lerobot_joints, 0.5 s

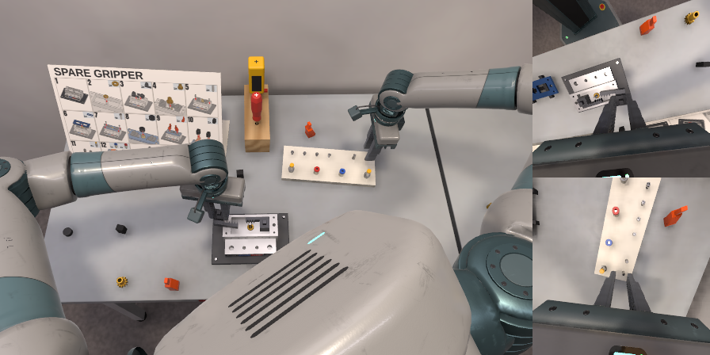R joints 76 61 -111 101 75 -59 -28, 522 -416 73, 0 1 -100, 96 -29 0, 26. L joints 70 20 -101 113 65 -82 71, 455 21 115, 1 0 -100, 44 90 1, 23. Torso joints 929. Base. Camera 72 36 1053, 42 -15 -90, -31 -95 1
{"right_j1.pos": 75.7, "right_j2.pos": 60.6, "right_j3.pos": -111.0, "right_j4.pos": 100.9, "right_j5.pos": 75.1, "right_j6.pos": -58.7, "right_j7.pos": -27.6, "right_grip.pos": 20, "left_j1.pos": 70.2, "left_j2.pos": 19.7, "left_j3.pos": -101.1, "left_j4.pos": 112.6, "left_j5.pos": 65.1, "left_j6.pos": -81.7, "left_j7.pos": 70.7, "left_grip.pos": 18, "t1.pos": 929.2, "forward.pos": 0.0, "left.pos": 0.0, "turn_left.pos": 0.0}

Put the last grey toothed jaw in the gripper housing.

{"right_j1.pos": 74.6, "right_j2.pos": 60.2, "right_j3.pos": -111.5, "right_j4.pos": 98.5, "right_j5.pos": 74.9, "right_j6.pos": -56.8, "right_j7.pos": -29.0, "right_grip.pos": 20, "left_j1.pos": 66.6, "left_j2.pos": 15.1, "left_j3.pos": -101.2, "left_j4.pos": 110.8, "left_j5.pos": 61.9, "left_j6.pos": -82.8, "left_j7.pos": 82.8, "left_grip.pos": 12, "t1.pos": 929.2, "forward.pos": -0.1, "left.pos": 0.0, "turn_left.pos": 0.0}
